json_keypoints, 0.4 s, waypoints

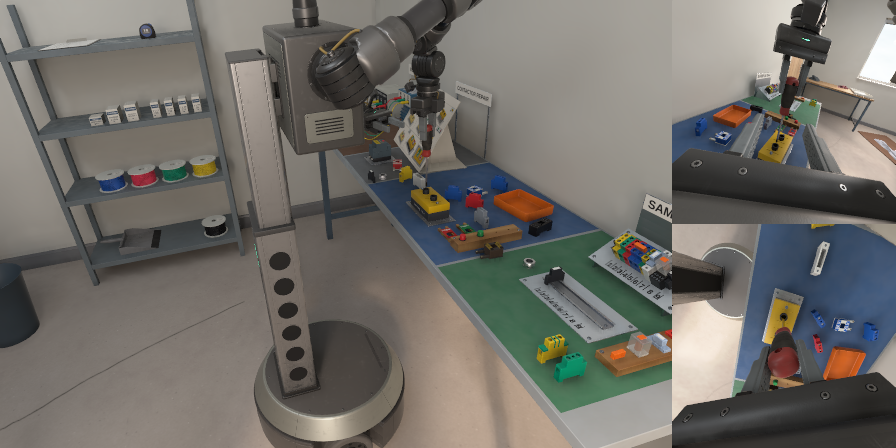R 397 27 253, 1 0 -100, 87 49 0, 32. L 351 186 242, 34 -94 -6, -94 -34 0, 54. Base. Camera -192 -1201 698, 19 86 -48, 96 -26 -8
{"right": {"points": [396.3, 27.1, 373.3, 374.2, 13.8, 253.2, 419.7, 39.6, 253.4]}, "left": {"points": [310.8, 299.0, 249.0, 316.2, 173.8, 242.2, 385.9, 198.6, 242.4]}, "base": [0.0, 0.0, 0.000]}

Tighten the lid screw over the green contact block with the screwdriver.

{"right": {"points": [397.3, 49.4, 374.0, 396.1, 40.3, 253.9, 398.9, 60.4, 254.1]}, "left": {"points": [310.0, 298.6, 249.5, 315.3, 173.3, 242.7, 385.0, 198.1, 242.9]}}
